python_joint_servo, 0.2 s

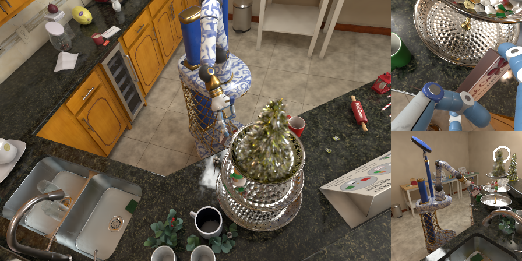R joints 66 7 18 117 56 30 28, 477 -308 231, 71 -13 -69, -40 -88 -25, 86, tips 0 27 99, 59 31 150, -53 27 149. Torso joints 583. Base. Camera 934 -755 1110, -51 30 -81, 63 77 -12
arm.servo_j([1.152, 0.122, 0.317, 2.039, 0.980, 0.524, 0.491])
arm.gripper.move(0.086)
arm.move_thumb(0.000, 0.027, 0.099)
arm.move_index(0.059, 0.031, 0.150)
arm.move_middle(-0.053, 0.027, 0.149)
torso.move(0.583)
base.move(0.000, 0.000, 0.000)

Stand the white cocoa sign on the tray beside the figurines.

arm.servo_j([1.141, 0.099, 0.298, 2.012, 1.024, 0.541, 0.734])
arm.gripper.move(0.072)
arm.move_index(0.051, 0.029, 0.152)
arm.move_middle(-0.044, 0.026, 0.150)
